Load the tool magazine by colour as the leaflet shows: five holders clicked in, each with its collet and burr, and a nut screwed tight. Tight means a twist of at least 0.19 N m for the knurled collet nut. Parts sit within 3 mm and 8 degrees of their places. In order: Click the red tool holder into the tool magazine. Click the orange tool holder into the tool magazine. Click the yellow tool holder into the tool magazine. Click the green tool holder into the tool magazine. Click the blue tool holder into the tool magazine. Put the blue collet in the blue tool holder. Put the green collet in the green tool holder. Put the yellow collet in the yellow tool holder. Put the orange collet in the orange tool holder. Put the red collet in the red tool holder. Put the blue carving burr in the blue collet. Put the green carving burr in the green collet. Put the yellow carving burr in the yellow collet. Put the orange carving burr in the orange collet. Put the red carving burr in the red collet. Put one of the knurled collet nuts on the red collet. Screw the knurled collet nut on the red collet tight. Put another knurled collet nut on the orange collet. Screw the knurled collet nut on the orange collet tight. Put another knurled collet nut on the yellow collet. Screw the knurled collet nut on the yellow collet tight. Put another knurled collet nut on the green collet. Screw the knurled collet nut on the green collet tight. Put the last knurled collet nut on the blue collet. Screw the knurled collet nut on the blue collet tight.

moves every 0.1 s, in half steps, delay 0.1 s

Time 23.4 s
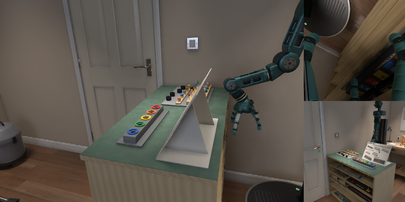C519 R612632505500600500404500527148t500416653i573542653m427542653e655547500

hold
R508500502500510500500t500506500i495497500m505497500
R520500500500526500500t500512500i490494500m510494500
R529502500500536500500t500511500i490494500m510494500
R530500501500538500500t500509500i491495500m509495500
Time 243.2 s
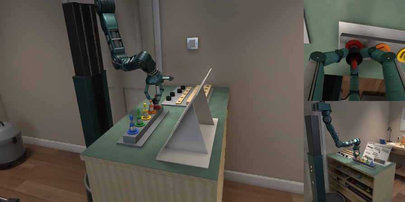C519 R500594528500600500425500434028t500478651i519511651m480511651e451544569

R499500502500614500500
R499500502498614499500
R499500502498612499500
R500500500500606500500
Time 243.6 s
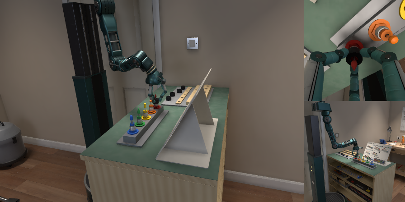C519 R499594528500600500401500511028t500478651i519511651m480511651e444548580

R502500501500594500500
R502498501498558499500
R502498501498522499500
hold
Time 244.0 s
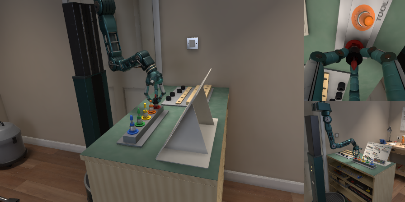C519 R499594528500600500421500561028t500478651i519511651m480511651e442549586

hold
Rt500516493i481488489m520488489
Rt500505498i493496497m507496497
R502496501t500499500i501500500m499500500
R502496501502492501500t500499500
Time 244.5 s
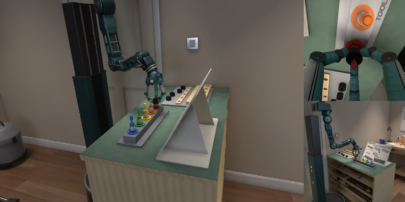C519 R499593528500600500421500561029t500477652i520511652m480512652e442549586

R500498500502454501500t500499500i501500500m499501500
R500500500500412500500t500498500i501500500m498501500
R500500500500390500500t500497499i501501499
R500500500500386500500
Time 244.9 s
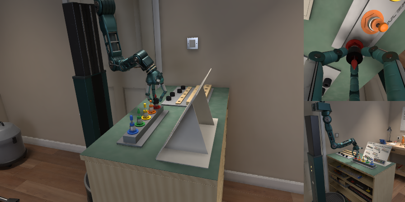C519 R500593528500600500403500523034t500475652i522513652m478513652e443549584

R501500498500386500500t500499500
R501500498500386500500
R501498498502392501500t500500501i502501501m499501500
R500498500502406501500t500499501m498501500
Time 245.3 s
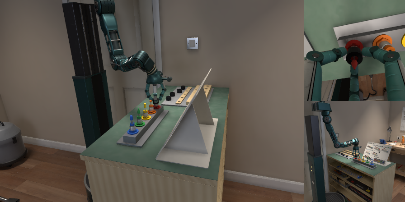C519 R500593528500600499417499444037t500473652i523513651m477513652e448546574

R500500500502442501500t500498501i502501501
hold
hold
hold
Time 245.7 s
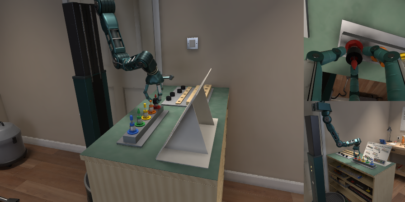C519 R500593528500600500442500419040t500471653i524514652m475514652e452543568

R500500500500500500500t500505500i496498500m503498500
R500502500
Rt500506500i496498500
Rt500504500i496498500m503498501
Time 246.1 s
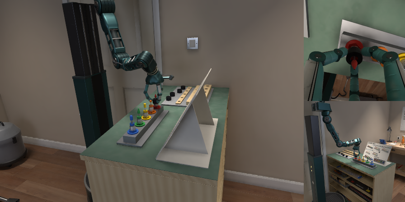C519 R500593528500600500442500419034t500476653i522512652m478513652e452543568

Rt500500499m503498500
R500502500500508500500t500502499i499499500m501500500
R498502499500546500500t500511495i488493494m511494494
R499502502500588500500t500519492i480488488m520489489
R499500502500610500500t500516493i482490490m517490491
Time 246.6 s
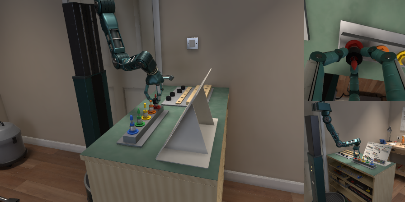C519 R500593528499600500431499427030t500477652i520511652m479512652e451544569

R499500502500614500500t500517493i481489489m519489490
R499500502498616499500t500518492i479488488m521488489
R499500502498614499500t500519491i478487487m521487488
R499500502498608499500
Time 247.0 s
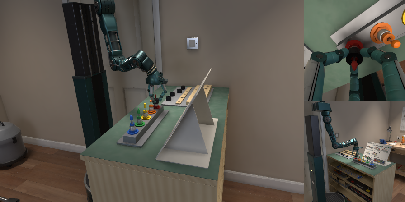C519 R500594528499600501400499500028t500478652i519511652m480512651e444548580

R501498503498594499500t500518492i479488488m520488489
R502498501498558499500
hold
hold
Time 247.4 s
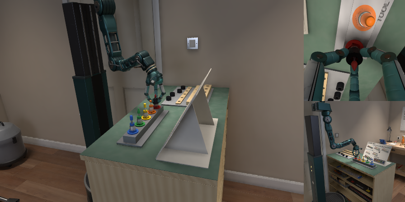C519 R499594528500600501420500560028t500478652i519511652m480512651e442549586

Rt500517492i480488488m519488489
Rt500513494i485491492m515491492
Rt500504499i495497498m505497498
Rt500499500i501500500m499500500
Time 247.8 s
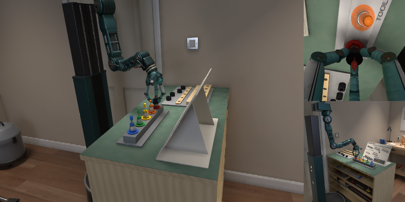C519 R499594528500600500421500561028t500478652i519511652m480512651e442549586

R502496501t500499500
R500496500500494500500t500498500i501501500m499501500
R499498502501456503500t500498500i501501500m498501500
R499500502501412503500t500496500i502501500m497502500
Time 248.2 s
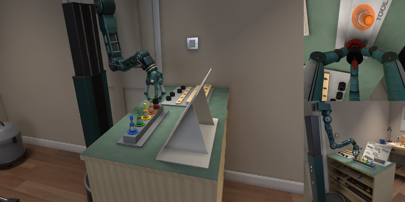C519 R500593528500600500420500560033t500476652i522512652m478512652e442549586

R500500500500390500500t500497499i502501499m498501500
R499500497501386498500i502501499
R500500496501386498500t500499500
R501500498500386500500i501501500m499500500
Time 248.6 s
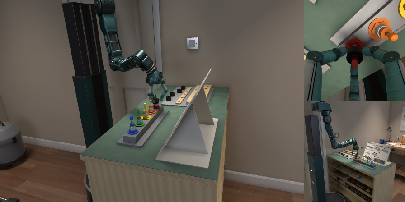C519 R499593528499600500400499492038t500472652i524514652m476514652e444548579

R501498498502392501500t500499501i501501501
R502498501502406501500
R500500500502442501500
hold
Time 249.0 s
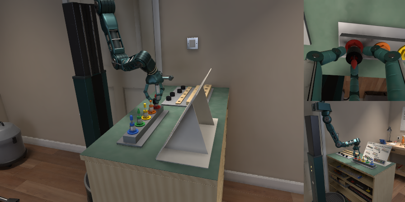C519 R500593528500600499434499425041t500471653i525515652m475514652e451544569

hold
Rm499500501
Rt500504500i498499500m501499501
Rt500506500i496497500m504498500
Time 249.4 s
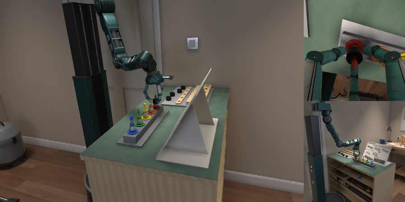C519 R499593528500600500442500419041t500471653i525515652m475514652e452543568

R500502500t500506500m505497500
R500502500t500504500i496497500m505497500
R500502500t500503499i497499499m502499499
Rt500510496i489494495m511494495
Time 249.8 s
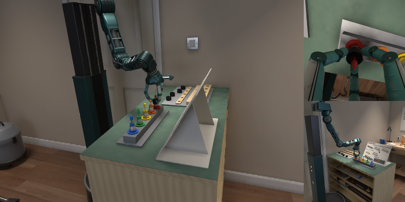C519 R500593528499600500441500419032t500477653i521512653m479512653e452543568

R500502500500508500500t500516492i482490490m518489489
R500502500500546500500t500511495i488493494m513493494
R500500500500588500500
R500500500498610499500t500512495i486492493m515491493
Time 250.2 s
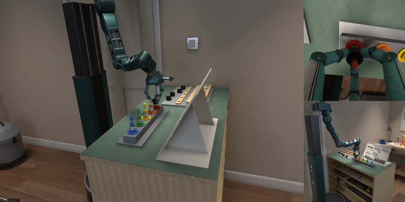C519 R500594528499600500425499434029t500478652i520511651m480511652e451544569

R500500500498614499500t500515493i482490491m518489490
R500500500498614499500t500517492i480488489m521488488
R500500500500612500500t500518491i479488488m522487487
R499500502498608499500
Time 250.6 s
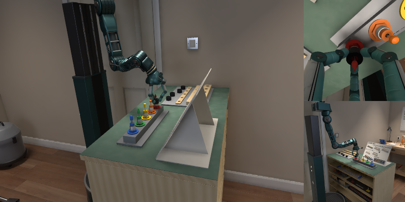C519 R500594528499600501401499511028t500478652i519511651m480511652e444548580

R499500502498594499500
R500498500498558499500
Rt500518491i478487487m522487487
Rt500516493i481489490m519489490
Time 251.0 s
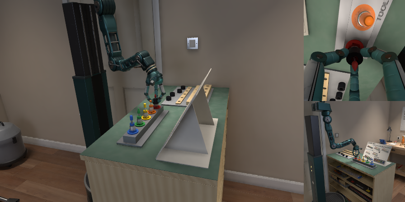C519 R500594528500600501421500561028t500478652i520511651m480511651e442549586

Rt500513494i485491492m515491492
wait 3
R499498502
hold
hold
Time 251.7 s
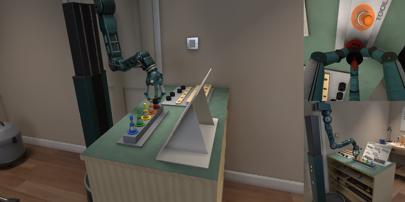C519 R500594528500600500421500561028t500478652i520511651m480511652e442549586

R499496502t500507497i492495496m508495496
Rt500500501i499500500m501500500
Rt500499500i501500500m499500500
R500494500500494500500t500499500i501501500m499501500
R499496502500454500500t500499499i501501500m498501500
R499498502500412500500t500498499i502501499
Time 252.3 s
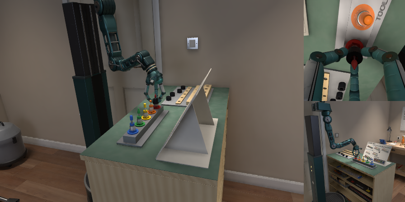C519 R499593528500600500420500560033t500476653i522512652m479512652e442549586

R500502500500390500500t500497499i502501499m498501499
R501500498500386500500m499501500
R502500496500386500500t500498500i501501500m498501500
R501500498502386501500i501501501
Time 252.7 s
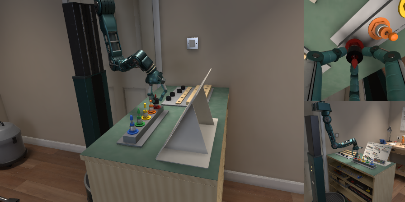C519 R499593528499600500400499492037t500473652i523514651m477513651e444548580

R501500498502392501500t500499501
R500498500502406501500m499501501
R500498500502442501500i501500501
hold
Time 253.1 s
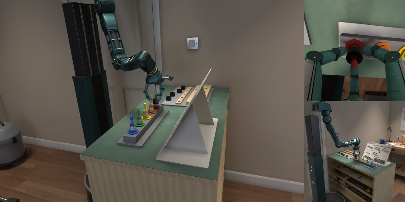C519 R499593528500600499434499425041t500471652i525514652m475514652e451544569

R499500502500498500500
hold
R500500500
hold
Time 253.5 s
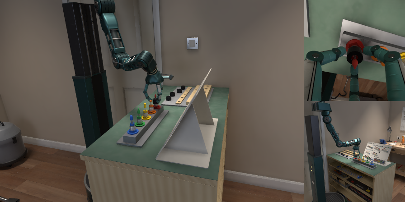C519 R499593528500600500442500419042t500471653i525515653m475515653e452543568

hold
R501502498
hold
hold
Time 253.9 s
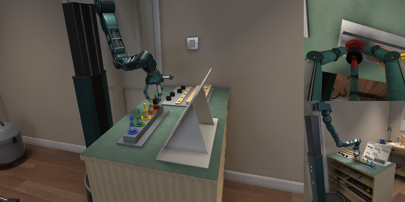C519 R500593528500600500441500419042t500471653i525515653m475515653e452543568

R500500500
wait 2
R500502500t500505500i495497500m505497500
hold
R500502500t500505500i495497500m505497500
Rt500503499i495497498m505497498
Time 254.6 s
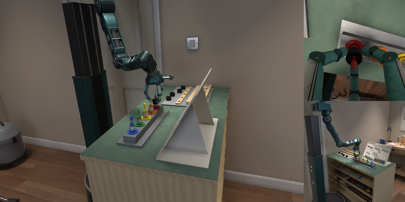C519 R500593528500600500441500419033t500475653i522512653m478513653e452543568

R500502500t500509496i488493494m513493494
R500502500500508500500t500512494i485491492m516491491
R500500500500546500500t500513494i485491492m517490491
R500500500500588500500i485491492
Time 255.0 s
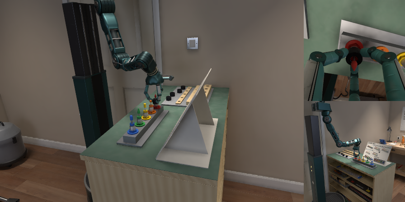C519 R500594528500600500437500423029t500477652i519511652m480512652e452543568

R500500500500610500500t500514494i483490491m518489490
R499500502498614499500t500516493i480488489m522487488
R499500502498614499500t500519491i477487486m524486485
R501500503500612500500t500521489i475486484m527485483
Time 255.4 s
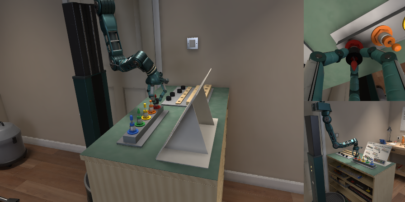C519 R499594528499600500400499490028t500478651i519511651m480511652e446547577

R502500501500606500500t500520490m526485484
R502500501498594499500i475486485
R502498501498558499500t500520490i475486484
hold
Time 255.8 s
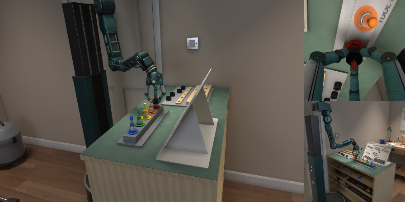C519 R499594528500600501419500558028t500478651i519511651m480511652e442549585

hold
R502498501500500500500
hold
hold
Rt500515493i480489489m521488488
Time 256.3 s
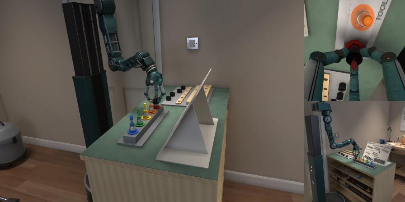C519 R499594528500600500421500562028t500478651i519511651m480511652e442549586

Rt500505498i493496497m507496497
R502496501t500499500i501500500m499500500
R502496501499492502500t500499500
R502498501499454502500t500499500i501501500m499501500
R500500500502410501500t500498500i501501500m498501500
R498500499502390501500t500497500
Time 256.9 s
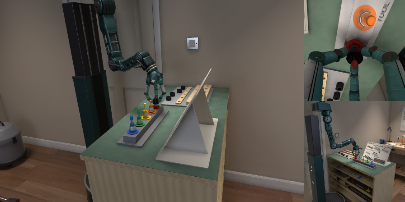C519 R500593528500600500414500551033t500476652i522513652m479512652e442549585

R501498498500386500500i501500499
R501500498500384500500i502501500m498501500
R501500498501386498500
R500500500503394499500t500499500
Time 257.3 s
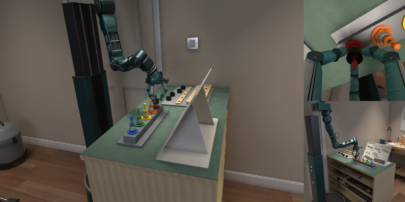C519 R500593528499600499404499471037t500473652i523513652m477513652e446547577

R500500500502406501500i501501500
R500500500502442501500t500498500m499501500
Ri501501500
hold
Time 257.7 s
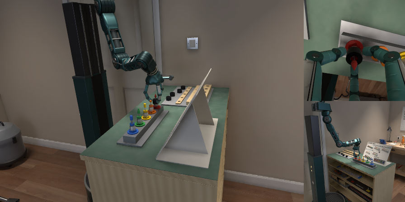C519 R500593528500600500440500420040t500472652i524514652m475514652e452543568

R499498502
hold
R500500500t500501500i499499500m502499500
R500502500t500503500i497498500m504498500
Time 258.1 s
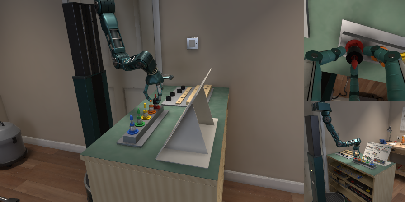C519 R500593528500600500441500419042t500471652i525514652m475515652e452543568

R500502500
R500502500t500503500i497498500m504498500
R500502500t500503500i497498500m504498500
Rt500503501i497498501
